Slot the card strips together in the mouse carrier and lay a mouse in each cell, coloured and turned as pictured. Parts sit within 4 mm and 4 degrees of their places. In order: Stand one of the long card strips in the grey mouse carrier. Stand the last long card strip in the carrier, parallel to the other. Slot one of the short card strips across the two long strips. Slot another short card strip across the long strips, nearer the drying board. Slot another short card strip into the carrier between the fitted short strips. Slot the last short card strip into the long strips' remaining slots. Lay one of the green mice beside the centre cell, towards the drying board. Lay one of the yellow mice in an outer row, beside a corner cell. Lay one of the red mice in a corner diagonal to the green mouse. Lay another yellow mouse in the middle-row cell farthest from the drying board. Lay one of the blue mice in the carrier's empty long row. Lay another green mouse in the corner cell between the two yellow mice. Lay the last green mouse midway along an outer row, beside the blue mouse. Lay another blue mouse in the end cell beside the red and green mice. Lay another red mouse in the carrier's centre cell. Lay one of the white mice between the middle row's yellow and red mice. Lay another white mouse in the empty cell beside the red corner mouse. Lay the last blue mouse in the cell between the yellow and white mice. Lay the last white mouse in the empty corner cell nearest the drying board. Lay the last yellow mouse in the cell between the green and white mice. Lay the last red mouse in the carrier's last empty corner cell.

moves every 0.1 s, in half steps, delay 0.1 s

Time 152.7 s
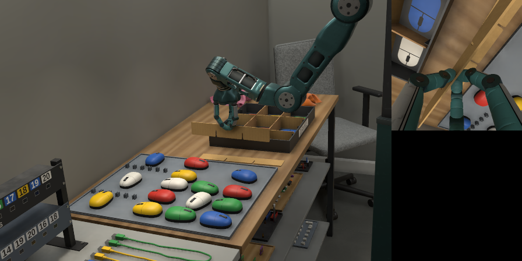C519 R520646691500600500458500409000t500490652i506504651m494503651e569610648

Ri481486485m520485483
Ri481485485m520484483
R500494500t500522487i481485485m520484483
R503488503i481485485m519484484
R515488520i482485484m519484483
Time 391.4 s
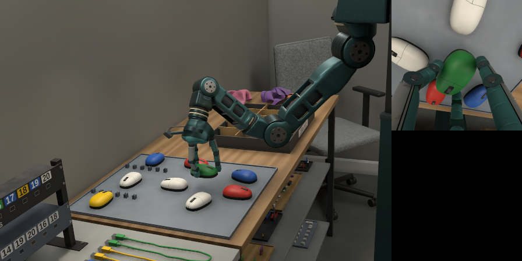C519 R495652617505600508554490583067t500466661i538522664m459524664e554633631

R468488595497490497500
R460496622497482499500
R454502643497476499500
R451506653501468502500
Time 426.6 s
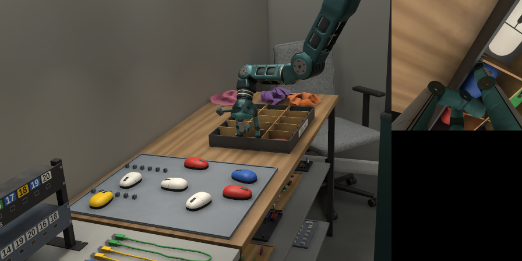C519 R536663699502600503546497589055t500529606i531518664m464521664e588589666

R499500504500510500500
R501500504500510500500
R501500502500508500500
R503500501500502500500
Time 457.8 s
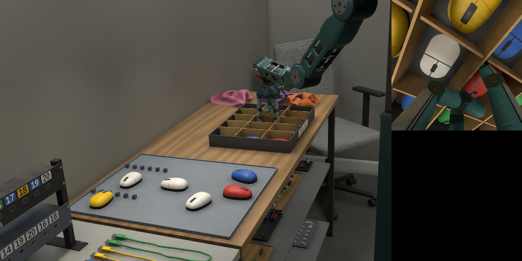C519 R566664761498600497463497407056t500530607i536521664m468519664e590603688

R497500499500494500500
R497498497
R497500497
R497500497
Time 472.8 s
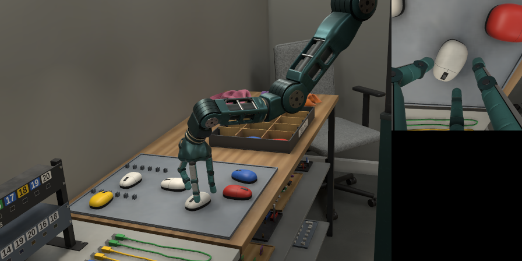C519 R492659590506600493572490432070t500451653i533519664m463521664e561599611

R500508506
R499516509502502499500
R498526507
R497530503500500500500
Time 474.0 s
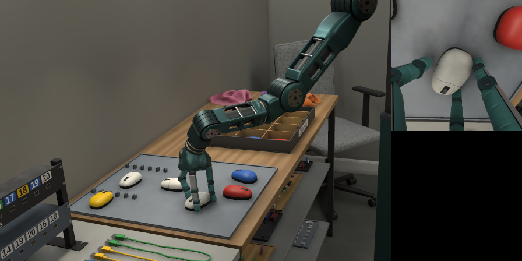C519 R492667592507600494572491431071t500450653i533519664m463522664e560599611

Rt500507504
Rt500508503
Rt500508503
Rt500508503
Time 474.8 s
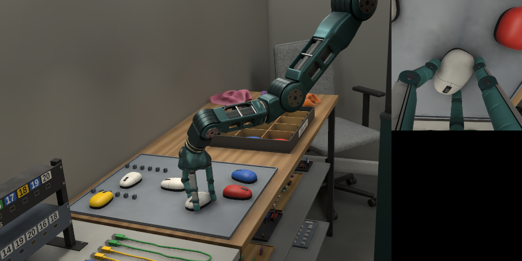C519 R492666592506600494572491431065t500463660i535520664m461523664e560599611

Ri499500500m506497500
hold
R504504499
R504498499
R504488499
R502474499
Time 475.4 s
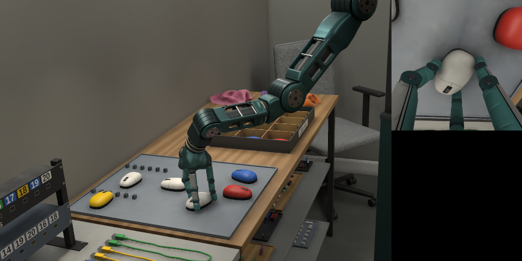C519 R492666592507600494572491431065t500465660i536521664m460523664e560599611

R500462500m508495500
R500458500
R500462500
R500476500
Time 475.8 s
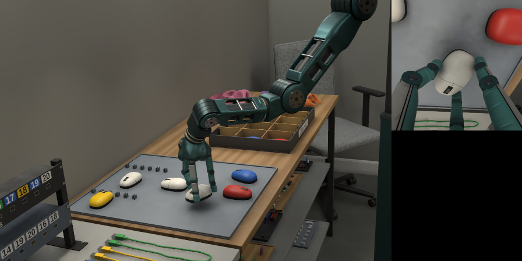C519 R492658592507600494572491431065t500465660i536521664m460523664e561599611

hold
hold
hold
R500488500
R499476503
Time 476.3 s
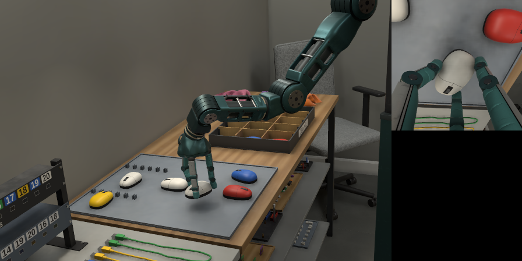C519 R492656592507600494572491431065t500465660i536521664m460523664e561599611

R495476518501504497500
R494484540501508496500
R492490561503510495500
R492496578504514494500
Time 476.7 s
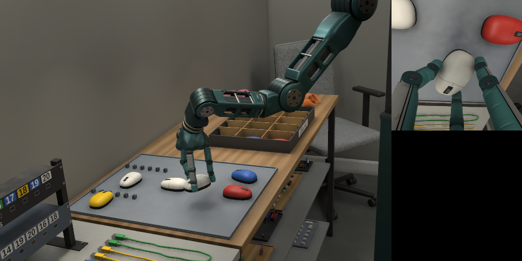C519 R491652596508599494570490429065t500465660i536521664m460523664e559599613

R490498594504516494500
R491500604504518494500
R496502613504520494500
R500502622504522494500
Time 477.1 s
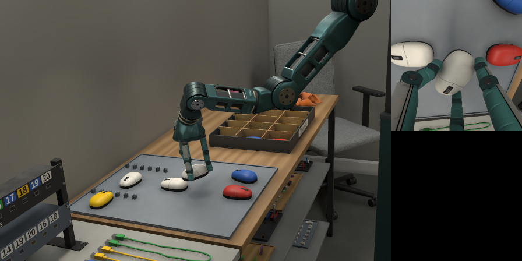C519 R489651615512599495560489421065t500465660i536521664m460523664e557599621

R504502629504524494500
R510502634505526496500
R515502638505526496500
R523502642505526496500
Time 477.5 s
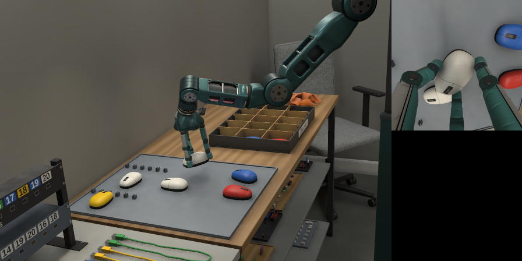C519 R491652643515599496545490411065t500465660i536521664m460523664e555600633

R530500644506526498500
R536500644506528498500
R544498641504528499500
R551496639504528501500
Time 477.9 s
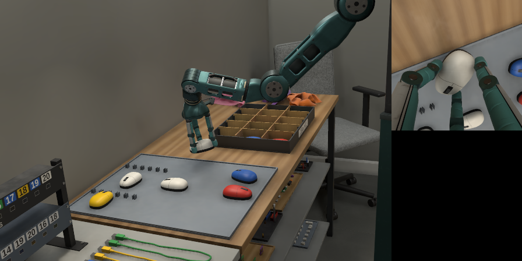C519 R497652674516599496525492404065t500465660i536521664m460523664e557600648

R559496637506528500500
R564496633506526500500
R571494628506526500500
R576494625506526500500
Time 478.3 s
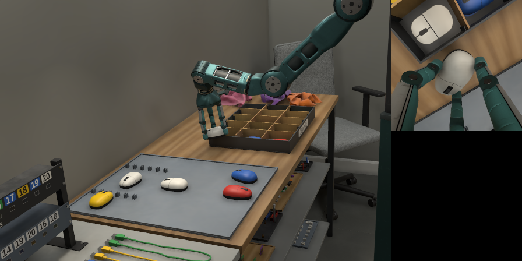C519 R509652705515599495505495400065t500465660i536521664m460523664e561600662

R582496618507526502500
R587498613507524502500
R588500604509522501500
R590500597509522503500
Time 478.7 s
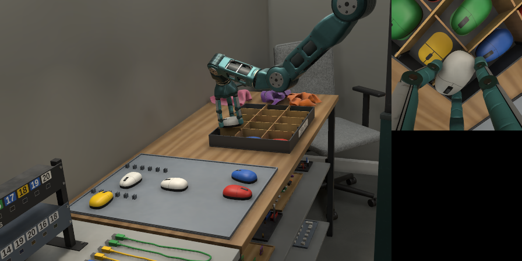C519 R527651731513599497485499401065t500465660i536521664m460523664e568600674

R592500588508520504500
R590500582508518504500
R587500573509516501500
R584500563507516502500
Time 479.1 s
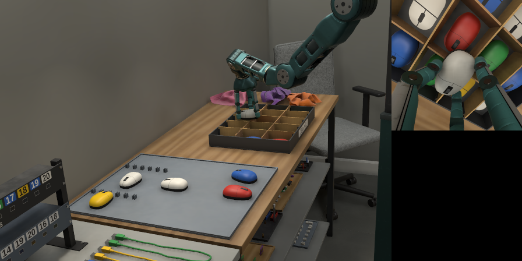C519 R547651751510599500470503405065t500465660i536521664m460523664e577600683

R574500554508514504500
R565498546507510502500
R553498535505508503500
R540498525504506501500
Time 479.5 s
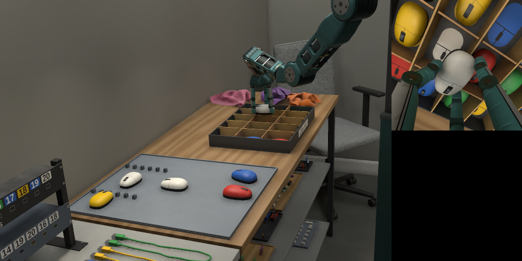C519 R564651763508600504460507409065t500465660i536521664m460523664e585600688

R521500514
hold
R500498500500500500500
hold
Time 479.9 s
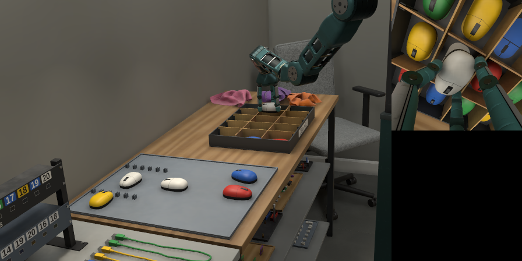C519 R569651767508600506458509410065t500465660i536521664m460523664e588600689

R500500500
R500506500t500506499m506497500
R501512497500498500500
R501526497
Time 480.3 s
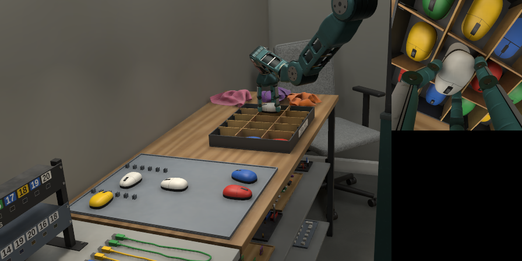C519 R569652767508600506458509410065t500465660i536521664m460523664e588600690

R500538500
R500542500
R500538500
R500532500
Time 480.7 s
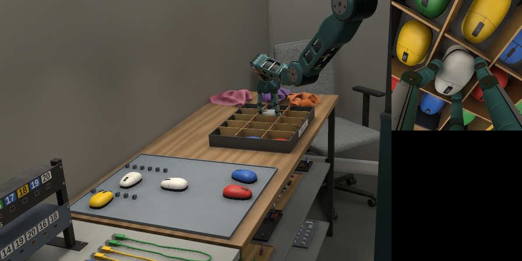C519 R569660767508600506459508409066t500465660i536521664m460523664e588601689

R500524500
R500516500
R500510500
hold
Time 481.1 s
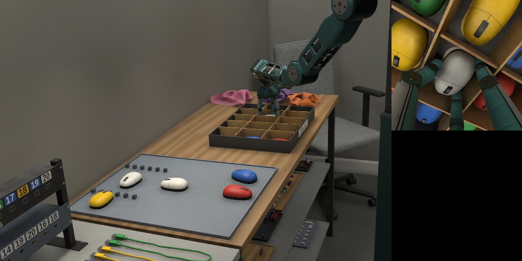C519 R570665767508600506459508409066t500465660i536521664m460523664e588600689

hold
R500500500
hold
Rt500499500
hold
Rt500499500
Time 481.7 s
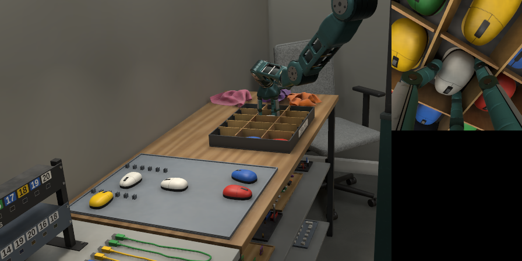C519 R569665767508600506459509409066t500464660i536521664m460523664e588600690

Rt500499500
Rt500499500m504497500
Rt500499500m503497500
Rt500499500i501500500m503497500
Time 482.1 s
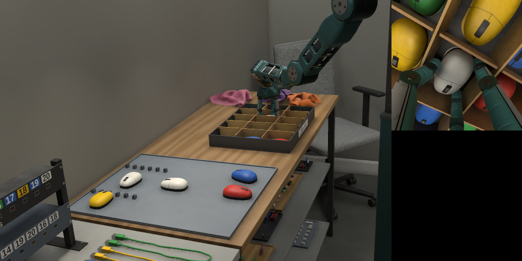C519 R569665767508600506459509409065t500462660i534520664m461522664e588600690

R500500500
hold
hold
Rt500499500
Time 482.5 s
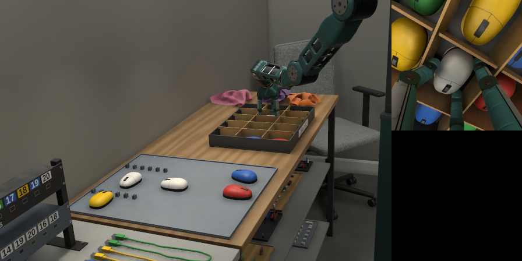C519 R569665767508600506459509409065t500461660i534520664m462522664e588600690

R500498500
R500496500
R500494500
R500492500
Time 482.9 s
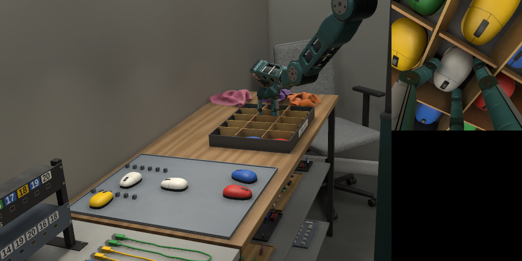C519 R569665767508600506459509409064t500460660i534520664m464521664e588600689

R500490500
R499484498t500499500
R499478498
R500470500
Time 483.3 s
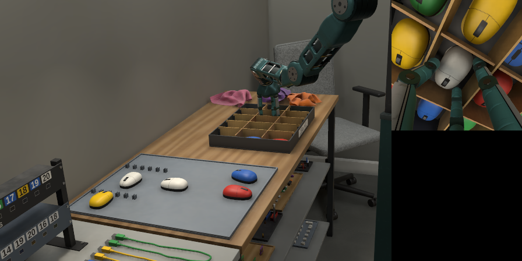C519 R569662767508600506458509409064t500460660i534520664m465520664e588601689

R500464500
R500462500
R500468500
R500482500
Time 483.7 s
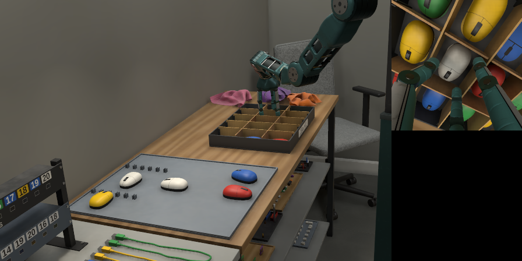C519 R569655767508600506459509409064t500459660i534520664m465520664e588601689

hold
hold
R500498500
R500494500e502492499
R500488500e502486499
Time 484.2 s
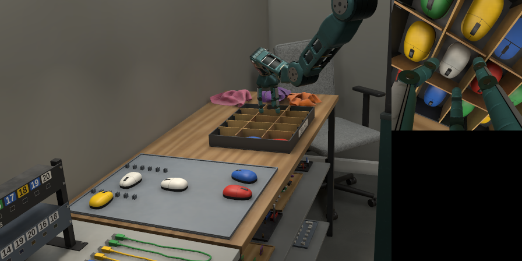C519 R569653767508600506459509409064t500459660i534520664m465520664e588601689

R500488500e502486499
hold
hold
hold
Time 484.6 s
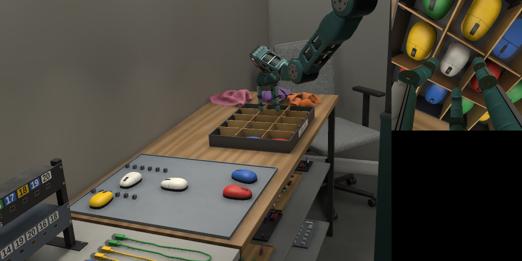C519 R569651767508600506459509409064t500459660i534520664m465520664e588598689

hold
B498500497
B492500487
B483500470
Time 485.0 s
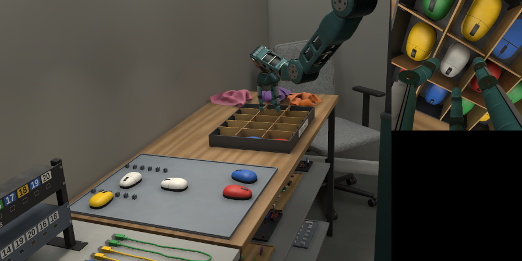C519 R570651767508600506458509410064t500459660i534520664m465520664e588599689

R506498498 B473501454
R510496497 B466502441
R510494497501500502500 B462502434
B461502433
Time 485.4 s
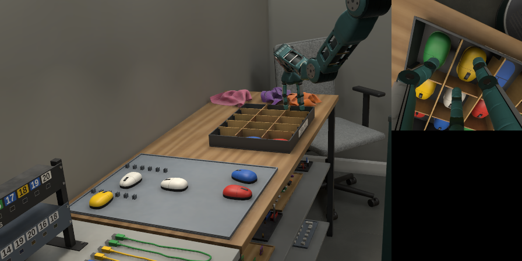C519 R601651765509600504445509417064t500459660i534520664m465520664e604598686

B462502437
B467502445
B475501457
B484501474
